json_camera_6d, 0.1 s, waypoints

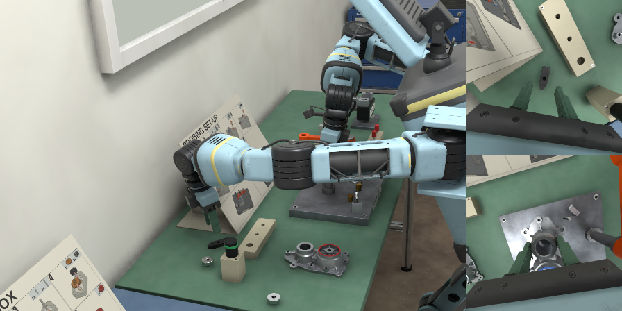R 276 22 1801, -8 88 47, 38 -42 83, 49. L -54 182 1640, 24 86 46, 38 35 -86, 43. Base. Camera 902, -8 -91 -41
{"right": {"position": [0.276, 0.022, 1.801], "rotation": [-0.923, -0.241, 0.299, 0.376, -0.415, 0.828], "gripper": 0.049}, "left": {"position": [-0.054, 0.182, 1.640], "rotation": [0.892, -0.380, 0.245, 0.383, 0.348, -0.856], "gripper": 0.043}, "base": [0.000, 0.000, 0.000]}

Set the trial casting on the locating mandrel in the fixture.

{"right": {"position": [0.276, 0.025, 1.803], "rotation": [-0.925, -0.241, 0.293, 0.371, -0.417, 0.830], "gripper": 0.028}, "left": {"position": [-0.053, 0.182, 1.640], "rotation": [0.892, -0.380, 0.245, 0.383, 0.348, -0.856], "gripper": 0.043}, "base": [0.000, 0.000, 0.001]}
